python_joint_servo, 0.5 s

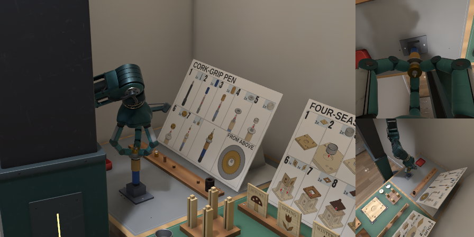R joints 112 -8 118 41 -102 107, 48 -261 927, 0 1 -100, -88 47 0, 22, tips 0 -19 136, 16 10 136, -17 10 136. Torso joints 811. Base. Camera -1234 183 1584, 85 -37 -38, -40 -91 0
arm.servo_j([1.960, -0.135, 2.051, 0.707, -1.773, 1.875])
arm.gripper.move(0.022)
arm.move_thumb(0.000, -0.019, 0.136)
arm.move_index(0.016, 0.010, 0.136)
arm.move_middle(-0.017, 0.010, 0.136)
torso.move(0.811)
base.move(0.000, 0.000, 0.000)

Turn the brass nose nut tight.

arm.servo_j([1.767, -0.298, 2.186, 0.184, -1.210, 2.873])
arm.gripper.move(0.020)
arm.move_thumb(0.000, -0.019, 0.135)
arm.move_index(0.015, 0.009, 0.135)
arm.move_middle(-0.016, 0.010, 0.136)
